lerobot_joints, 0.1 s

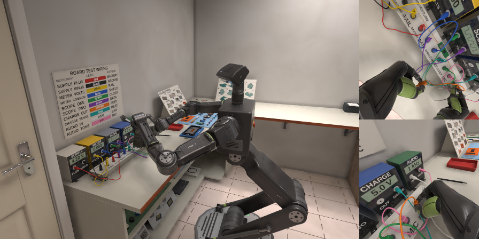R joints 84 4 -96 78 32 -95 163, 630 3 61, 67 24 -71, 32 -95 -1, 0, tips 15 36 124, 16 57 125, 7 45 63, -10 43 56, -22 42 51. L joints 63 46 -43 97 82 -92 131, 532 174 120, 14 -86 -48, -18 -50 85, 1, tips 16 -36 124, 16 -58 125, 7 -45 63, -10 -43 56, -22 -42 51. Torso joints 288. Base. Camera -131 1230 665, 35 -88 -32, -93 -37 -2
{"right_j1.pos": 84.3, "right_j2.pos": 4.3, "right_j3.pos": -96.4, "right_j4.pos": 77.7, "right_j5.pos": 32.0, "right_j6.pos": -94.8, "right_j7.pos": 162.9, "right_grip.pos": 0, "right_thumb_x.pos": 14.7, "right_thumb_y.pos": 36.4, "right_thumb_z.pos": 124.0, "right_index_x.pos": 16.0, "right_index_y.pos": 56.6, "right_index_z.pos": 124.9, "right_middle_x.pos": 6.8, "right_middle_y.pos": 44.6, "right_middle_z.pos": 62.6, "right_ring_x.pos": -9.8, "right_ring_y.pos": 42.7, "right_ring_z.pos": 56.3, "right_little_x.pos": -22.1, "right_little_y.pos": 41.7, "right_little_z.pos": 51.2, "left_j1.pos": 62.8, "left_j2.pos": 46.0, "left_j3.pos": -43.5, "left_j4.pos": 96.7, "left_j5.pos": 81.8, "left_j6.pos": -92.1, "left_j7.pos": 130.7, "left_grip.pos": 1, "left_thumb_x.pos": 15.8, "left_thumb_y.pos": -35.8, "left_thumb_z.pos": 124.3, "left_index_x.pos": 16.4, "left_index_y.pos": -58.4, "left_index_z.pos": 125.1, "left_middle_x.pos": 6.8, "left_middle_y.pos": -44.7, "left_middle_z.pos": 63.0, "left_ring_x.pos": -9.8, "left_ring_y.pos": -42.5, "left_ring_z.pos": 56.2, "left_little_x.pos": -21.8, "left_little_y.pos": -42.1, "left_little_z.pos": 50.9, "t1.pos": 288.0, "forward.pos": 0.0, "left.pos": 0.0, "turn_left.pos": 0.0}

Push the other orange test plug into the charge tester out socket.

{"right_j1.pos": 82.7, "right_j2.pos": 4.4, "right_j3.pos": -94.5, "right_j4.pos": 77.7, "right_j5.pos": 30.1, "right_j6.pos": -95.5, "right_j7.pos": 161.6, "right_grip.pos": 0, "right_thumb_x.pos": 20.0, "right_thumb_y.pos": 73.4, "right_thumb_z.pos": 103.9, "right_index_x.pos": 23.5, "right_index_y.pos": 21.7, "right_index_z.pos": 104.0, "right_middle_x.pos": 6.8, "right_middle_y.pos": 44.6, "right_middle_z.pos": 62.4, "right_ring_x.pos": -9.9, "right_ring_y.pos": 42.8, "right_ring_z.pos": 56.1, "right_little_x.pos": -22.1, "right_little_y.pos": 41.7, "right_little_z.pos": 50.4, "left_j1.pos": 63.1, "left_j2.pos": 46.0, "left_j3.pos": -43.4, "left_j4.pos": 96.7, "left_j5.pos": 81.9, "left_j6.pos": -92.3, "left_j7.pos": 130.7, "left_grip.pos": 0, "left_thumb_x.pos": 16.3, "left_thumb_y.pos": -43.8, "left_thumb_z.pos": 121.6, "left_index_x.pos": 16.8, "left_index_y.pos": -50.1, "left_index_z.pos": 122.2, "left_middle_x.pos": 6.7, "left_middle_y.pos": -44.6, "left_middle_z.pos": 63.8, "left_ring_x.pos": -9.9, "left_ring_y.pos": -42.0, "left_ring_z.pos": 56.8, "left_little_x.pos": -21.4, "left_little_y.pos": -42.1, "left_little_z.pos": 50.8, "t1.pos": 286.0, "forward.pos": 0.0, "left.pos": -0.2, "turn_left.pos": 0.0}
